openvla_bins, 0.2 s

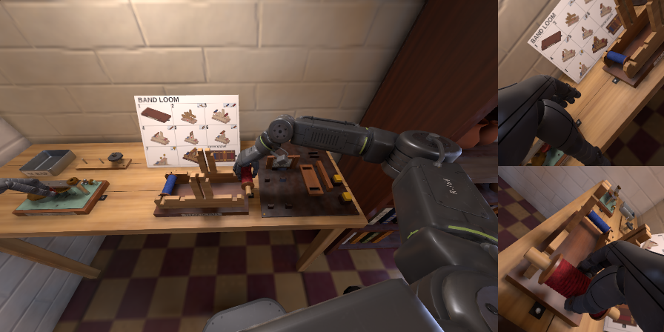R -5 32 566, 0 70 71, -100 2 -2, 33, tips 11 20 106, 20 65 108, 3 66 108, -9 34 55, -18 33 50. L -454 94 333, 0 70 72, -18 70 -69, 81, tips 13 10 103, 18 -89 104, 3 -90 105, -11 -90 102, -24 -88 86. Base. Head -14 46. Camera 542, 0 -70 -72

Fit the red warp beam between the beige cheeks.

113 133 133 128 128 128 58 128 128 128 128 128 128 128 128 128 128 128 128 128 128 128 128 128 128 128 128 128 255 128 128 128 128 128 128 128 128 128 128 128 128 128 128 128 128 128 128 128 128
